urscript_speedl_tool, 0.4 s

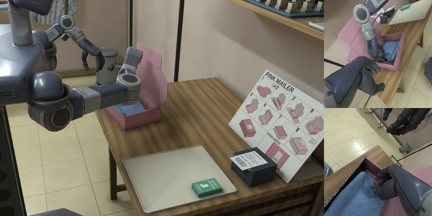R -149 743 1443, 10 98 -14, -55 18 82, 16, tips 16 38 122, 20 70 127, 4 68 126, -13 61 121, -27 61 109. L -300 638 1503, 0 100 -1, -98 0 19, 35, tips 15 -22 124, 21 -71 125, 4 -72 125, -12 -72 122, -28 -74 109. Base. Camera 1596, 3 49 87, 100 -5 0

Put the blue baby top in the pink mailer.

speedl(in_tool([0.000, 0.000, 0.000, 0.00, 0.00, 0.00]), a=5) # right
rq_move(130) # right
set_thumb([-0.002, -0.055, 0.004]) # right
set_index([0.001, 0.037, -0.002]) # right
set_middle([0.000, 0.041, -0.001]) # right
set_ring([0.000, 0.042, 0.002]) # right
set_little([-0.001, 0.040, 0.001]) # right
speedl(in_tool([0.000, 0.000, 0.000, 0.00, 0.00, 0.00]), a=5) # left
rq_move(162) # left
set_thumb([0.000, 0.000, 0.000]) # left
set_index([0.000, 0.000, 0.000]) # left
set_middle([0.000, 0.000, 0.000]) # left
set_ring([0.000, 0.000, 0.000]) # left
set_little([0.000, 0.000, 0.000]) # left
set_base([0.000, 0.000, 0.000])
